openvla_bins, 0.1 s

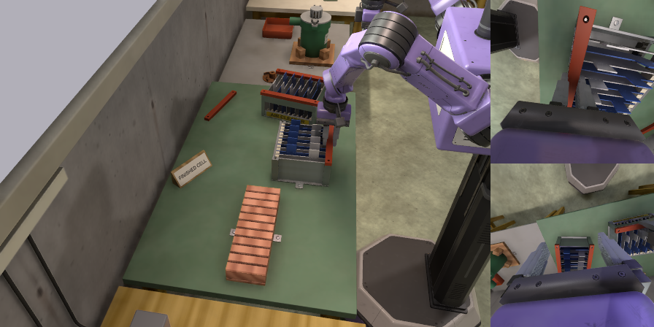R 383 -378 1395, 2 75 66, -21 65 -73, 94. L 258 -71 1338, 2 75 67, -98 -11 15, 18. Base. Camera 944, -2 -75 -66

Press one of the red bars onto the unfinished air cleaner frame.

128 128 128 128 128 128 255 128 129 129 128 128 128 0 128 128 128
